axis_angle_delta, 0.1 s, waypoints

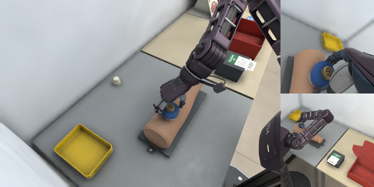R 392 -3 911, -1 0 -100, 69 72 -1, 63, tips 13 1 104, 20 77 105, 6 77 106, -8 34 52, -18 33 48. Camera 338 332 1368, 28 -59 -76, -90 -43 0

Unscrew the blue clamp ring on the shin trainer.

position: 0.1 0.2 0.1; rotation: -0.01 -0.01 -1.00 38.5; gripper: 6.4; thumb: 0.0 -0.1 0.0; index: 0.0 -0.1 0.0; ring: 0.0 0.0 0.2; little: 0.0 0.0 0.2
